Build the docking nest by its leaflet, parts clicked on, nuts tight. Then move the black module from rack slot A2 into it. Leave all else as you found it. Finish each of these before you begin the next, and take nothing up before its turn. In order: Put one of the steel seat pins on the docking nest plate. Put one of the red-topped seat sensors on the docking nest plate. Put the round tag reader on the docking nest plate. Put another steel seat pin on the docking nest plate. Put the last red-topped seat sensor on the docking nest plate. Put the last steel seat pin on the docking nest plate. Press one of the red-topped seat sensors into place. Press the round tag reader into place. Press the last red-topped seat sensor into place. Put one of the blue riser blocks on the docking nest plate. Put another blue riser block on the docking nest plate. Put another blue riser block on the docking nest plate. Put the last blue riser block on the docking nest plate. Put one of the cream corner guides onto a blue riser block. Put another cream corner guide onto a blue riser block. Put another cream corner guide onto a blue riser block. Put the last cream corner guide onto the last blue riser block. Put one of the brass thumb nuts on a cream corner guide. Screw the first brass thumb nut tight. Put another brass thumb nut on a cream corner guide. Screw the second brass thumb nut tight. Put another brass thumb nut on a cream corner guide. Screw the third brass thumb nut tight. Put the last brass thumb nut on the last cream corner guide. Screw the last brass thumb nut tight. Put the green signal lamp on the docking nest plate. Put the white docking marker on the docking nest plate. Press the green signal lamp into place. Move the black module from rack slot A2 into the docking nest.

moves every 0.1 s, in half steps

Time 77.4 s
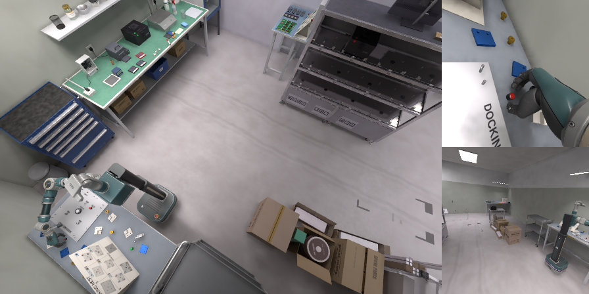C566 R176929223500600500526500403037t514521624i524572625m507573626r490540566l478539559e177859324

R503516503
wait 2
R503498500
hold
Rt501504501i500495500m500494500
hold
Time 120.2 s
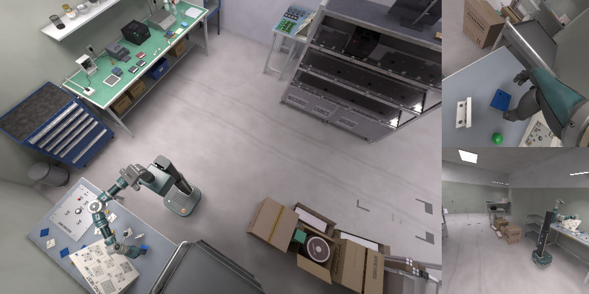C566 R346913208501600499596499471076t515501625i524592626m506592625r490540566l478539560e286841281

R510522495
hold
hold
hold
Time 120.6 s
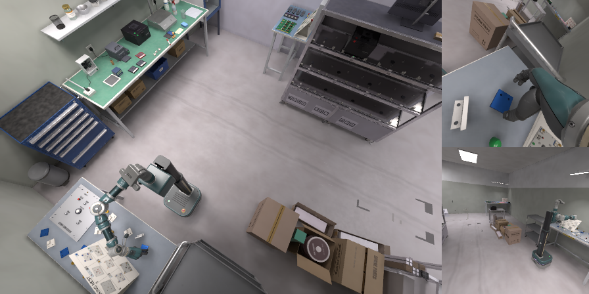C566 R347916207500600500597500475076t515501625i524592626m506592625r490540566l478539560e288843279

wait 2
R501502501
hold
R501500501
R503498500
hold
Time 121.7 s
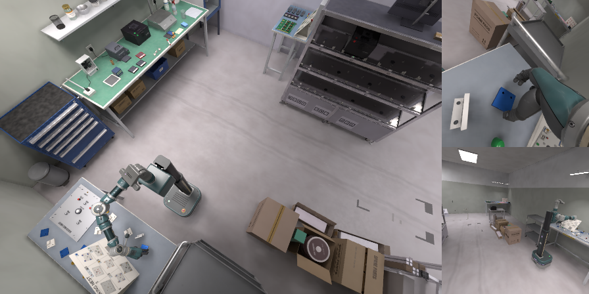C566 R347920207500600500597500475076t515501625i524592626m506592625r490540566l478539560e289846279

R500558500
R500546500
R501536501
R501518501
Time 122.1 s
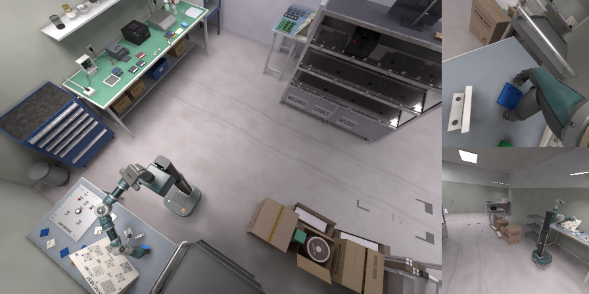C566 R346930207500600500597500475076t515501625i524592626m506592625r490540566l478539560e291852278

R503508503
hold
hold
Rt500504500i500496500m500495500
hold
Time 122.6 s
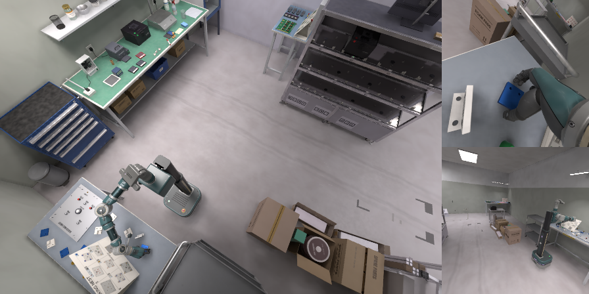C566 R346931207500600500597500475072t515503625i524590626m506590625r490540566l478539560e291853278

Rt500504500i500496500m500495500
Rt500504500i500496500m500495500
Rt500504500i500496500m500495500
Rt500504500i500496500m500495500
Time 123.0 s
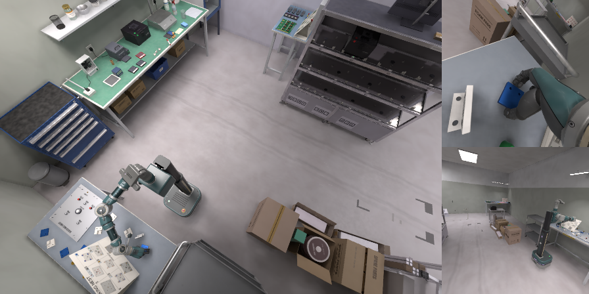C566 R346931207500600500597500475062t515508625i524585626m506584625r490540566l478539560e291853278

Rt500504500i500496500m500495500
Rt500504500i500495500m500495500
Rt500499500i500495500m500495500
Ri500495500m501500500
Rt500501500i500499500m500499500
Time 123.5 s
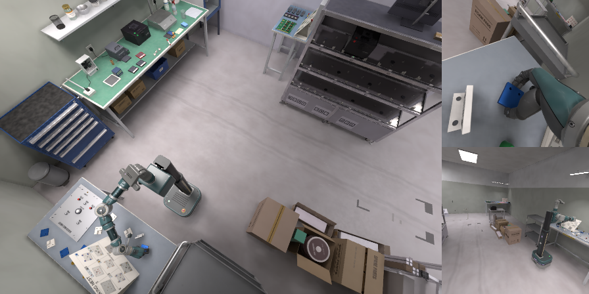C566 R346931207500600500597500475057t515508625i524579626m506580625r490540566l478539560e291853278

Rt500509500i500499500m500498500r500500499l501500499
Rt501515499i500497500m500495499r500500497l501500497
Rt501516498i499494499m500493498
Ri499493499r500500497l501500497
Rt500515498i499491499m500491498r500500497l501500497
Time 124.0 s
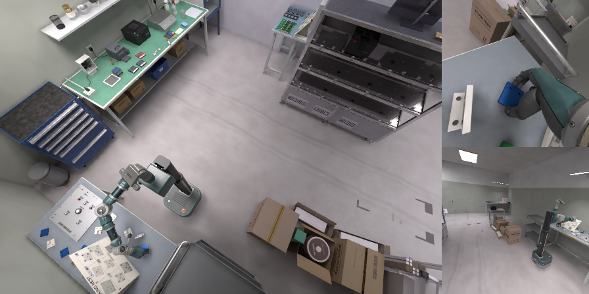C566 R346932207500600500597500475054t515512624i523580625m506580625r490540563l479539557e291853278

hold
Rr500500497l500500498
Rt501515499r500500497l500500498
R503496500
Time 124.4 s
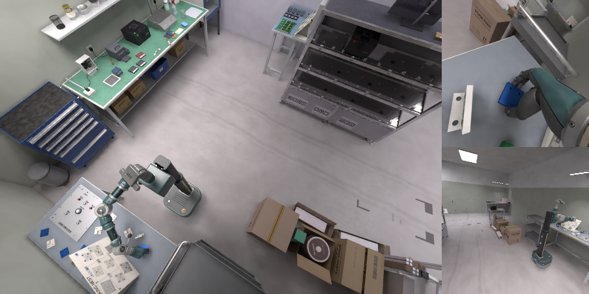C566 R346932207500600500597500475053t515511624i524580625m507580625r490540559l479539554e291853278

R503474500r500501498l500501498
R501446501
R496416504500502500500
R486404512500506500500t501516498i500493499m499492499r499501499l500501499
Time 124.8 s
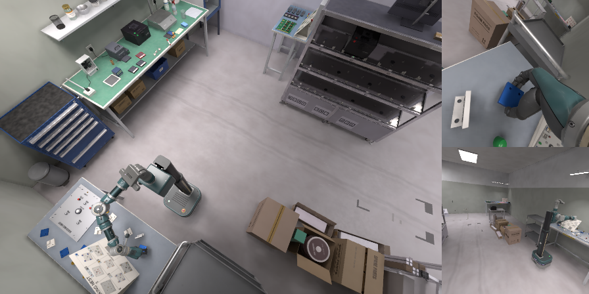C566 R346922207500600500597500475053t515511624i524579625m507579625r490541558l479540552e289847279

R461416532500506500500
R432442555500508500500
R407472570r500501499l500501499
R402490576501506499500
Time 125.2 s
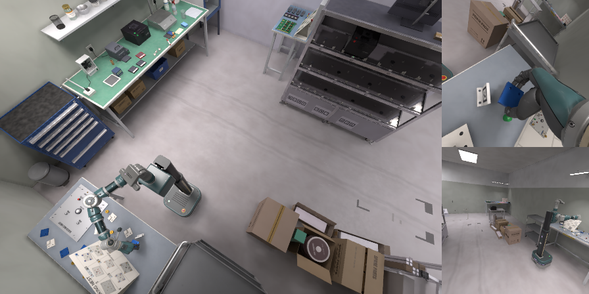C566 R331909218500600499595499470053t515511624i524579625m506579625r490542556l478542551e276837291

R401500578503506500500
R402500576501506501500
R402498576501506501500
R402498576501506501500
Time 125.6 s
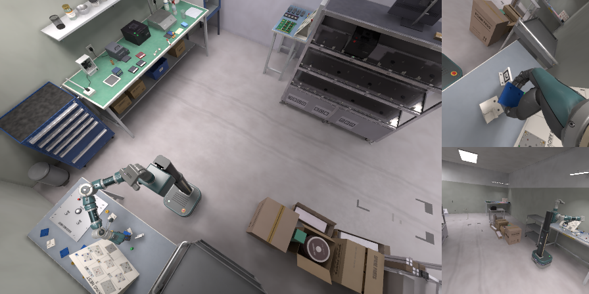C566 R310909234500600500594500465053t515511624i524579625m506579625r490542556l478542550e264837310

R402498576501506501500
R402498576500506500500
R404500577501506499500
R404500577503506500500
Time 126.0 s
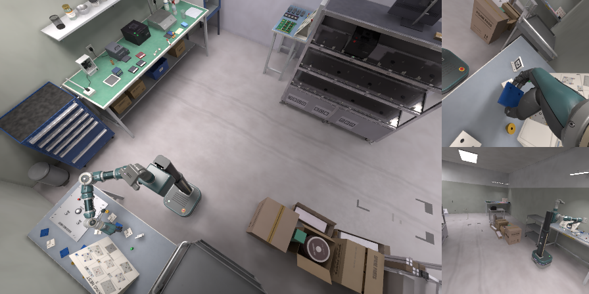C566 R290910250501600500592499461053t515511624i524579625m506579625r490542556l478542550e257838330

R403498575501506501500
R403498575501506501500
R402498576501506501500
R402498576501506501500e501500568
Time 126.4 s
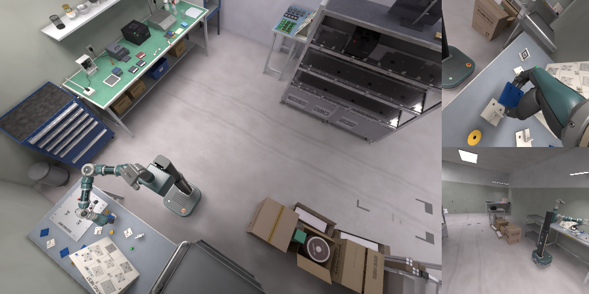C566 R270910265500600500590500457053t515511624i524579625m506579625r490542556l478542550e255840347

R402498576500506500500
R402498576500506500500
R402500576503506500500
R403500575501506501500
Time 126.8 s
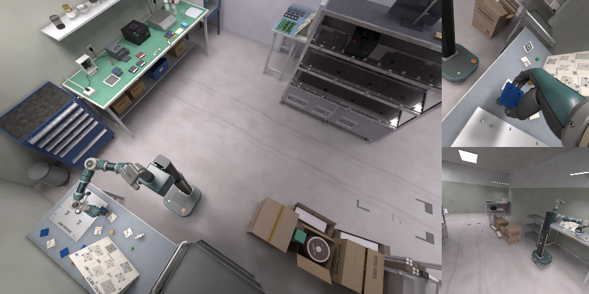C566 R250910281501600500588499453053t515511624i524579625m506579625r490542556l478542550e256841359

R410506570501506501500
R420516562501506501500
R448534542
R476544521500504500500
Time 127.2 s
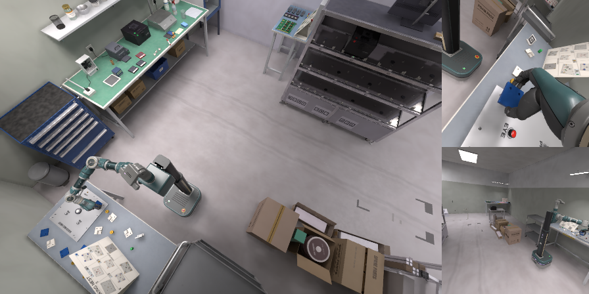C566 R235915292501600500587499450053t515511624i524579625m506579625r490542556l478542550e256843363

R496534507
R501514501
hold
hold
hold
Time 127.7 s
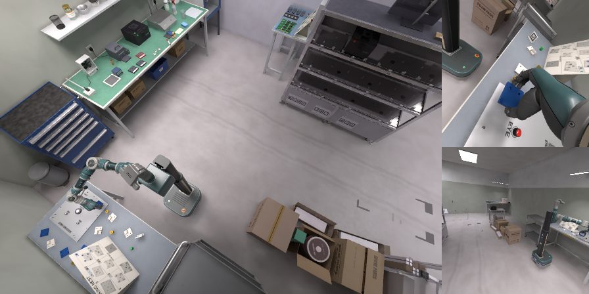C566 R235918292501600500586499449053t515511624i524579625m506579625r490542556l478542550e256844363

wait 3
R504496501
hold
hold
R503498500
hold
R504500498499500504500
R504502498496500507500
R504504498
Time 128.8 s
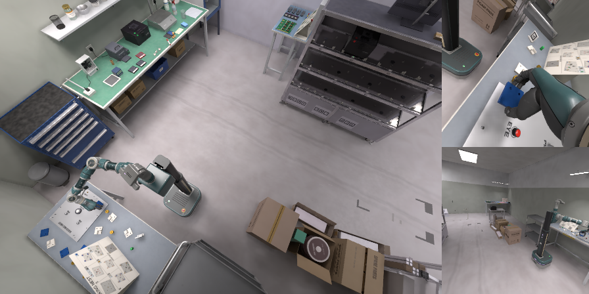C566 R235918292499600499586501449053t515511624i524579625m506579625r490542556l478542550e256844363

R504504501
R504506501
R501510501
R501514501
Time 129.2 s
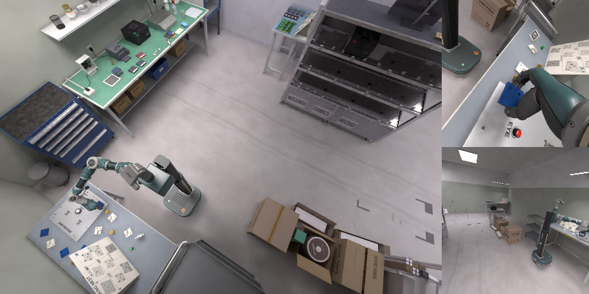C566 R235920292498600498586501449053t515511624i524579625m506579625r490542556l478542550e256844363

R504520501
R504522501
R504524501
R503522500
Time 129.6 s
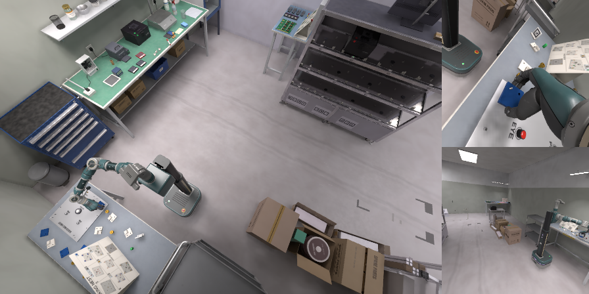C566 R235924292498600499586501449053t515511624i524579625m506579625r490542556l478542550e256845362

R503522500e496500483
R504514501e498498487
hold
hold
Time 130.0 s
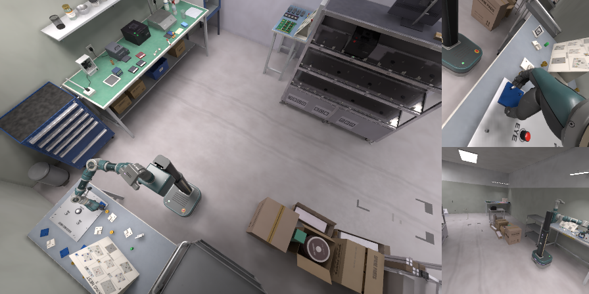C566 R235928291498600498586501449053t515511624i524579625m506579625r490542556l478542550e256845360

R503498503
hold
Rt501509500i499496500m500495499r500501500
Rt500501500i500499500m500499500r500501500
Rt500499500i500501500m500501500r500499500
Rt500499500i500502500m500502500r500499500
Rt500499500i500503500m500503500
R503498500t500498500i500503500m500503500
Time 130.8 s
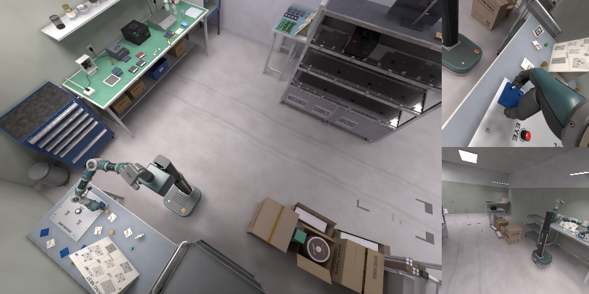C566 R235928292498600498586501449057t515509624i524581625m506581625r490542556l478542550e256845361

Rt500493500i500508500m500510500r500500503l500500502
Rt500492500i500510500m500512500r500499504l500499503
Rt500495500m500509500r500499507l501498506
Rl500499503
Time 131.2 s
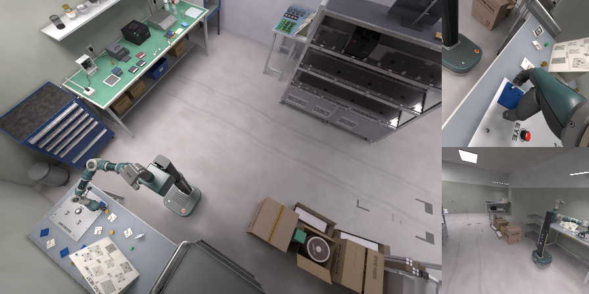C566 R235928291498600498586501449074t515502625i524590625m506592626r490541559l478541553e256845360

Rr500500504l501498504
Rm500499500l501499503
R504490501r500500502l501499503
R503474500r500500502
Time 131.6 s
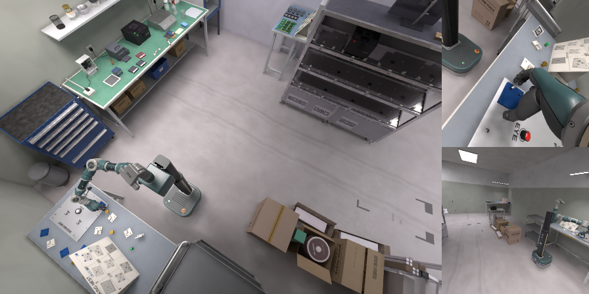C566 R235928292498600499586501449076t515501624i524592625m506593626r490540565l479539558e256845361

R501452501l500500501
R501434501
R507428490494502500500
R514434464484506499500
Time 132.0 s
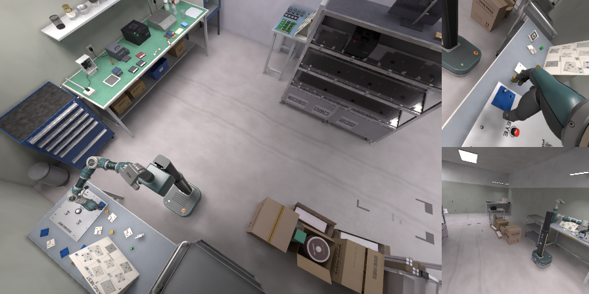C566 R235916291498600497586500449076t515501624i524592625m506592626r490540566l479539559e257843365

R519446437476512497500
R524456414467520495500
R526460405463524493500
R523458405461528492500
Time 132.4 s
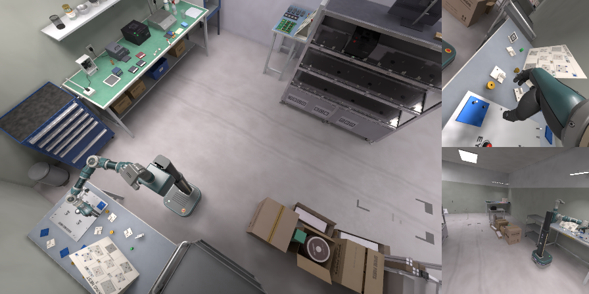C566 R238907277499598480580489442076t515501625i524592625m506592626r490540566l479539559e257843365

R522452407463530491500
R518446408461534489500
R514442410463538488500
R508438413464544484500
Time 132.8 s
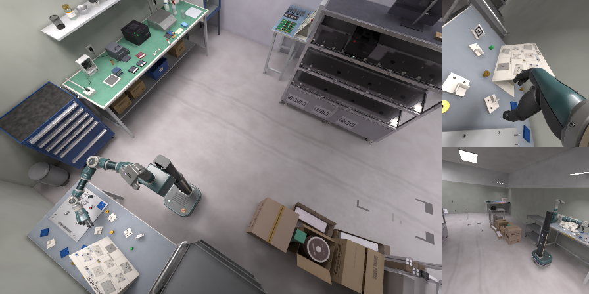C566 R241896255498588453562465430076t515501625i524592625m506592626r490540566l479539559e257843365

R503436419466550481500
R496438429469554478500
R491446441476556476500
R486458455483558474500
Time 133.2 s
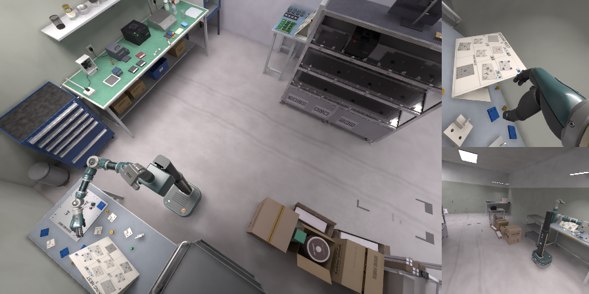C566 R240883240491578438528443423076t515501625i524592625m506592626r490540566l479539559e257844364

R486470468490556472500
R488484484496552475500
R488494495500548476500e501450484
R493508507507548474500e502458486
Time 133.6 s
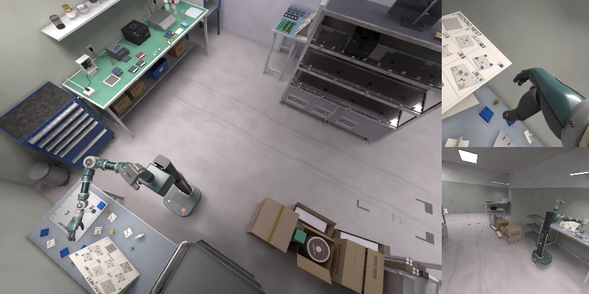C566 R236880235483578439488437423076t515501625i524592625m506592626r490540566l479539559e256835361

R497526521517552469500e502470489
R507536534524552470500e501482493
R517548544531550469500e498504496
R530554556535546470500e497516500
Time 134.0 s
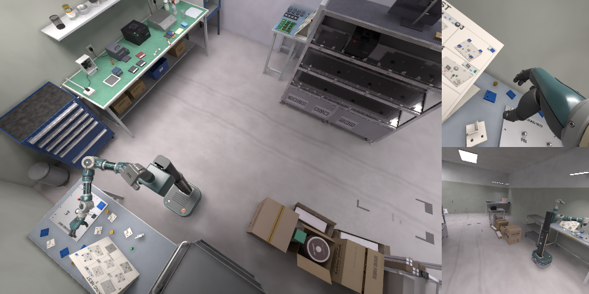C566 R237887242483589458449456426076t515501625i524592625m506592626r490540566l479539559e257832359

R539558567541542469500e497518503
R546552571541534475500
R546542568540528479500
R541530559533520484500e500506494
